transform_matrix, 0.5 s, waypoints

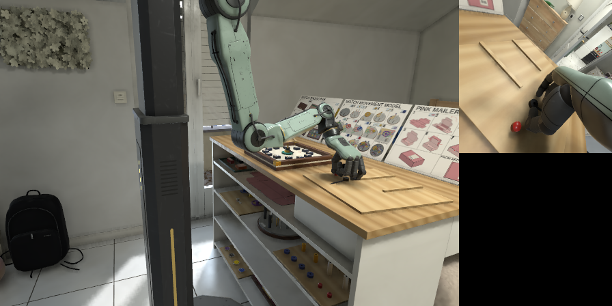R 546 -59 15, 0 0 -100, 14 -99 0, 18, tips 23 30 129, 23 82 130, 8 52 90, -13 49 79. Base. Camera -231 -804 371, 37 90 -25, 93 -38 0
matrix: 0.990 0.138 -0.003 0.546 0.138 -0.990 0.001 -0.059 -0.003 -0.001 -1.000 0.015; gripper: 0.018; thumb: 0.023 0.030 0.129; index: 0.023 0.082 0.130; middle: 0.008 0.052 0.090; ring: -0.013 0.049 0.079
base: 0.000 0.000 0.000

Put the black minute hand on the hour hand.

matrix: 0.990 0.138 -0.001 0.546 0.138 -0.990 0.001 -0.059 -0.001 -0.001 -1.000 0.005; gripper: 0.008; thumb: 0.023 0.035 0.129; index: 0.024 0.073 0.131
